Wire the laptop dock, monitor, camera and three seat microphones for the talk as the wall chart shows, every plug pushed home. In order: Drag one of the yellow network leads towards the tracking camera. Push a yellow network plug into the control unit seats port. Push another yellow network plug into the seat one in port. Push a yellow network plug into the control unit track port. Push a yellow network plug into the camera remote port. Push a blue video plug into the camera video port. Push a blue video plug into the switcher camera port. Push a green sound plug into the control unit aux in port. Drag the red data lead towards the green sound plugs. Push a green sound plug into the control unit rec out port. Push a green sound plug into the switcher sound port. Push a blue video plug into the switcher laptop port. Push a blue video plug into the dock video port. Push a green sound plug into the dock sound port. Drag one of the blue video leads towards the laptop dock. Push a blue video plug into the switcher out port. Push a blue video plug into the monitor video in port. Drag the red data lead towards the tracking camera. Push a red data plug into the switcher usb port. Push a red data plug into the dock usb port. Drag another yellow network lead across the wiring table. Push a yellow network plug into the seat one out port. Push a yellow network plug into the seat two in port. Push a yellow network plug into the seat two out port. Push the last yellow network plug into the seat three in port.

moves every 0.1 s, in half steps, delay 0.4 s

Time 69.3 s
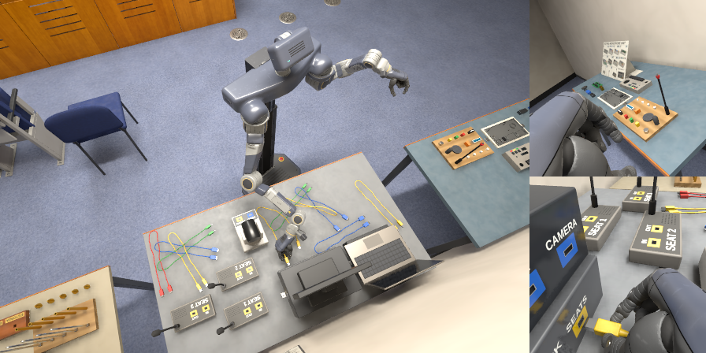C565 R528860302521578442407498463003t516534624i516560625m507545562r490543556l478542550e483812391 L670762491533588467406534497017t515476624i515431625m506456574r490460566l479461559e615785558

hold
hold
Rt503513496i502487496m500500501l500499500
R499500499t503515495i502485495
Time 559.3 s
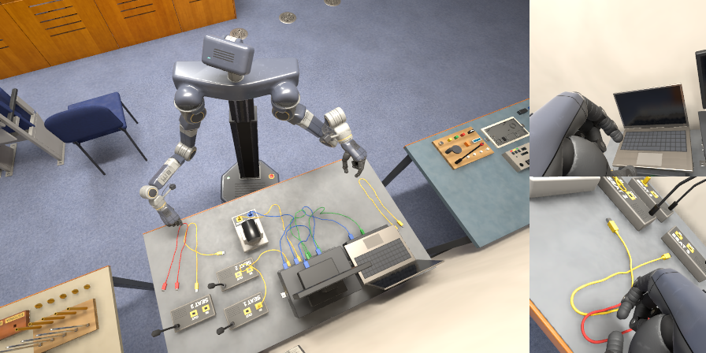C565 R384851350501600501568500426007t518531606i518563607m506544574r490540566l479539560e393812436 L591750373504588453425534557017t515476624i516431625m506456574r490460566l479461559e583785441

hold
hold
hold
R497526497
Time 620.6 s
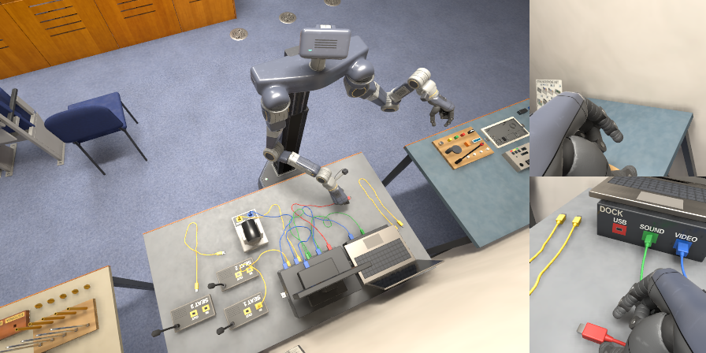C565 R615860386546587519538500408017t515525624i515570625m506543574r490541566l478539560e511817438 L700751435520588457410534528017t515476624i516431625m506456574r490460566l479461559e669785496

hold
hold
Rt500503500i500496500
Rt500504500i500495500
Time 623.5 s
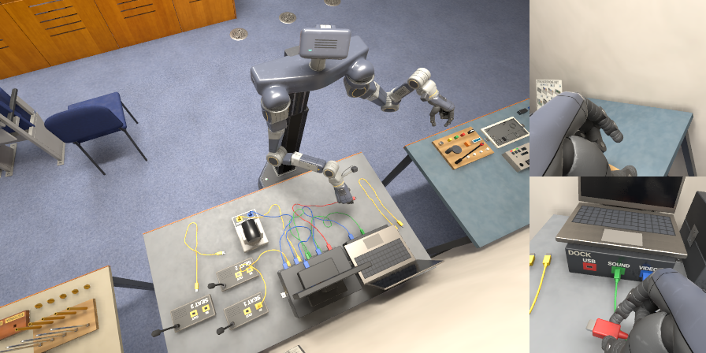C565 R615835374550586507515500401004t515532624i516559625m506544563r490541557l479541552e516815430 L700751435520588457410534528017t515476624i516431625m506456574r490460566l479461559e669785496

R478414433500536500500
R482430451500526500500
R487450470500516500500
R493474486
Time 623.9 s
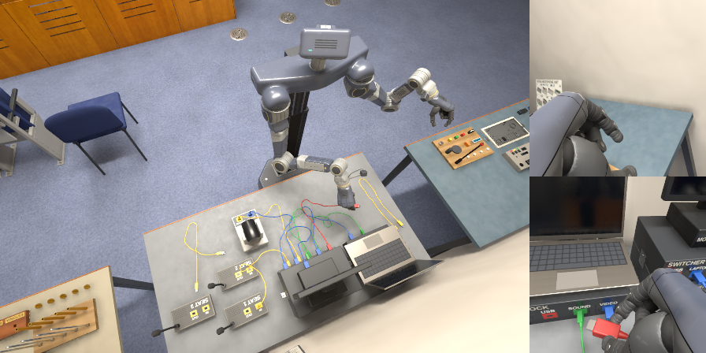C565 R610814357550586492484500401005t515532624i516559625m506545563r490543556l478542551e524810418 L700751435520588457410534528017t515476624i516431625m506456574r490460566l479461559e669785496

hold
R496498502
hold
hold
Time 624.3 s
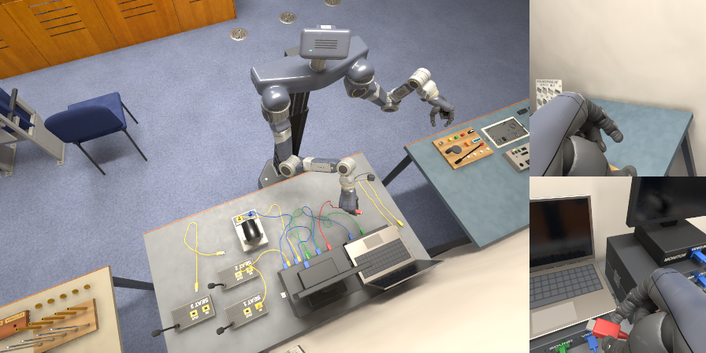C565 R607801347548586484467500405005t515532624i516559625m506545563r490543556l478542551e532803408 L700751435520588457410534528017t515476624i516431625m506456574r490460566l479461559e669785496

B501500503
B502500512
Rt504520493 B503499525
B505498538
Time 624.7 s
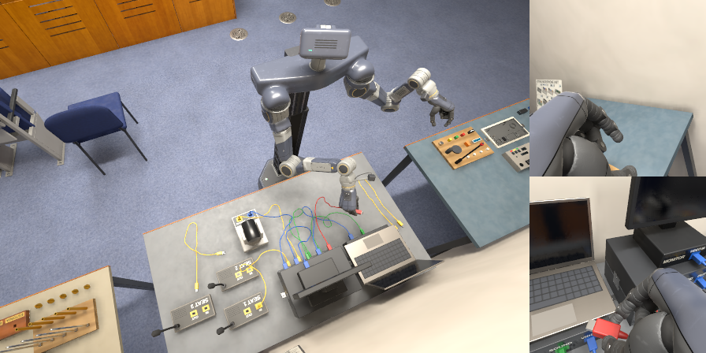C565 R607800347548586484468500405005t515532624i516559625m506545563r490543556l478542551e532802407 L700751435520588457410534528017t515476624i516431625m506456574r490460566l479461559e669785496

B507498548
B508498557
B509498565
B510498571
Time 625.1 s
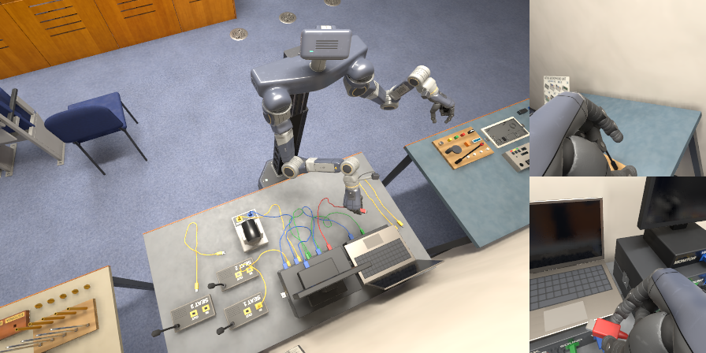C565 R614801349549586486473500404005t515532624i516559625m506545563r490543556l478542551e535802406 L702751441522588459409534524017t515476624i516431625m506456574r490460566l479461559e669785500

R498498502 B511498575
B511498577
B511498577
B511498574
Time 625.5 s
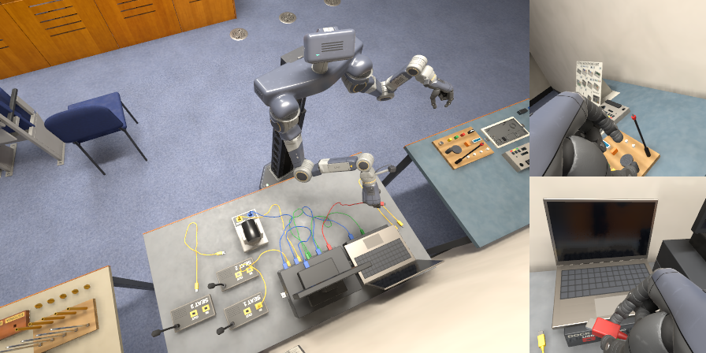C565 R642801361550586497493500400005t516532624i516559625m506545563r490543556l478542551e554802400 L709751469530588464406534504017t515476624i516431625m506456574r490460566l479461559e664785521

B510498569
B509498563
Rt501520493 B507498555
B506498545
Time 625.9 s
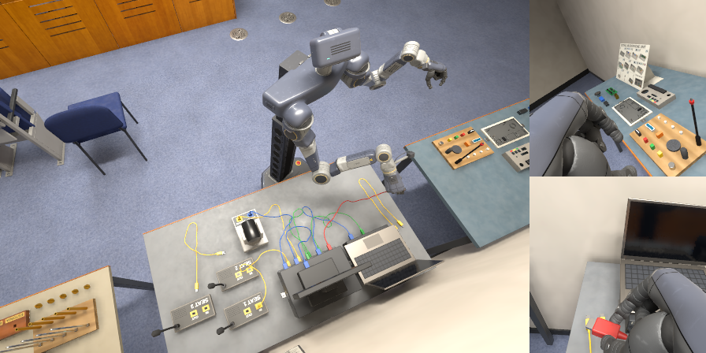C565 R667801378550586507514500401005t516532624i516559625m506545563r490543556l478542551e570802398 L710751497537588471407534485017t515476624i516431625m506456574r490460566l479461559e657785536

B505499533
B503499521
B501500509
hold
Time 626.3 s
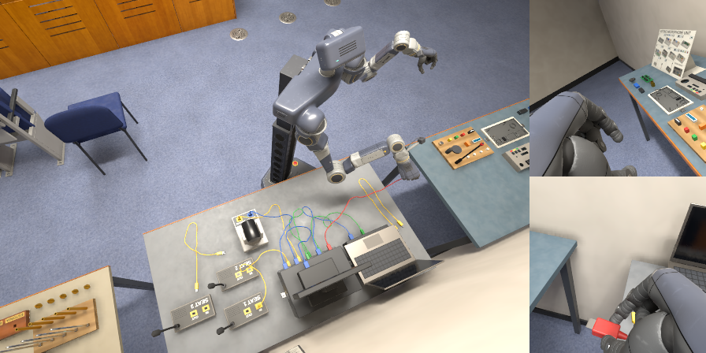C565 R685801396548586516531500405005t516532624i516559625m506545563r490543556l478542551e588802399 L706751522542588478411534469017t515476624i516431625m506456574r490460566l479461559e646785551

hold
hold
hold
R488494486500508500500
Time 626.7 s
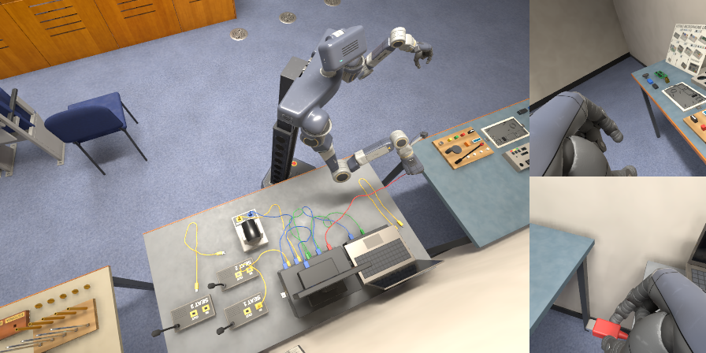C565 R690801403547586518536500407005t515532624i516559625m506545563r490543556l478542551e594802400 L704751529543588480413534464017t515476624i516431625m506456574r490460566l479461559e641785557

R478490470499518502500
R465502457497530500500
R455520447497540500500
R446538440497550500500
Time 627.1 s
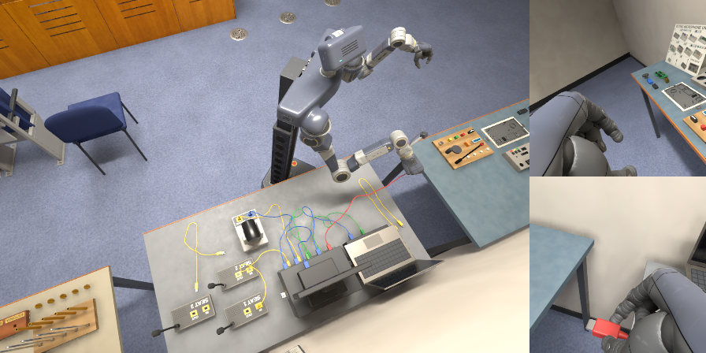C565 R690801402547586518536500407005t515532624i516559625m506545563r490543556l478542551e594802400 L704751529543588480413534464017t515476624i516431625m506456574r490460566l479461559e641785556

R439550435497556500500
R437564435499558502500
R435572434500558500500
R435578437498556499500
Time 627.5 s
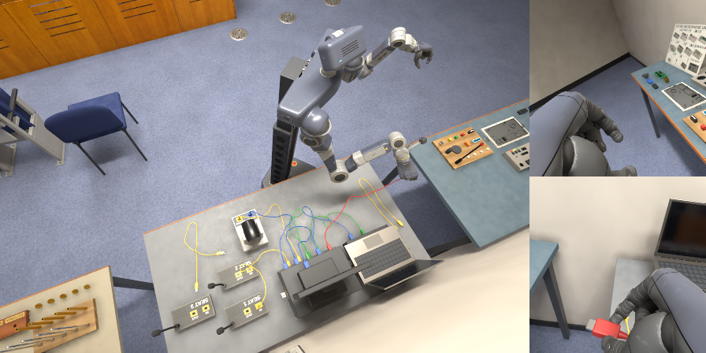C565 R682803392549587504511499401005t515532624i516559625m506545563r490543556l478542551e592804401 L704751529543588480413534464017t515476624i516431625m506456574r490460566l479461559e641785556

R434582441498556499500
R436584445500554500500
R438586446501554498500
R443592450501554498500
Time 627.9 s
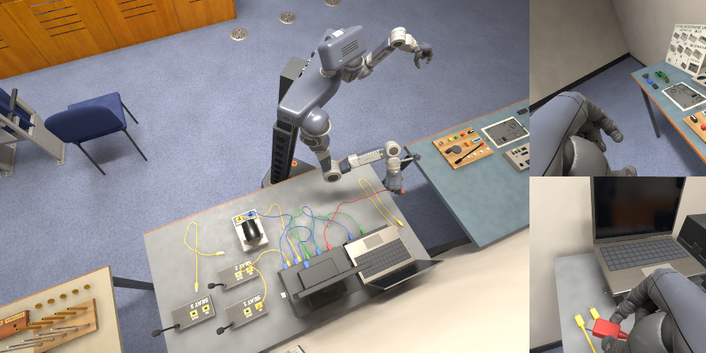C565 R667819375546587480464498407005t515532624i516559625m506545563r490543556l478542551e583810404 L704751529543588480413534464017t515476624i516431625m506456574r490460566l479461559e641785556

R446594452501552498500t503520493e502498494
R455592454501550498500
R463586456501550498500
R480566464501540498500
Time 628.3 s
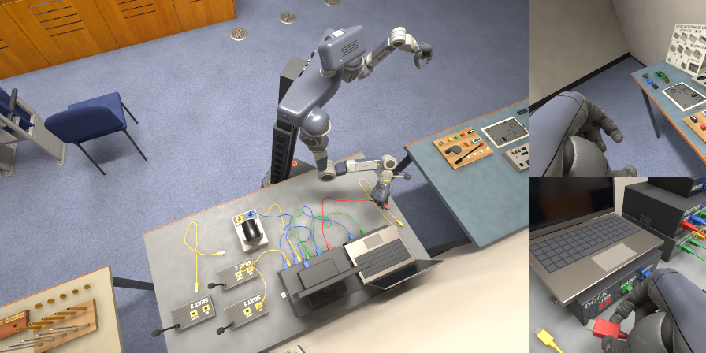C565 R655836364537586465433499425005t515532624i516559625m506545563r490543556l478542551e579811405 L704751529543588480413534464017t515476624i516431625m506456574r490460566l479461559e641785556

R494544472503526500500
R500520484503512500500
R498504496
hold
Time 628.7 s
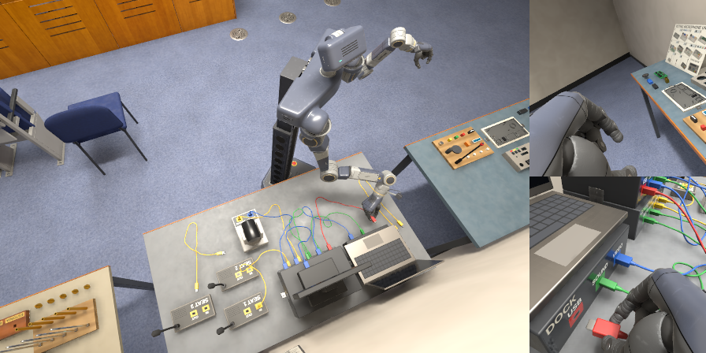C565 R646856354522586455411499455005t515532624i516559625m506545563r490543556l478542551e582810404 L704751529543588480413534464017t515476624i516431625m506456574r490460566l479461559e641785556

hold
R497500498
R499500492500502500500
R501500488499504502500
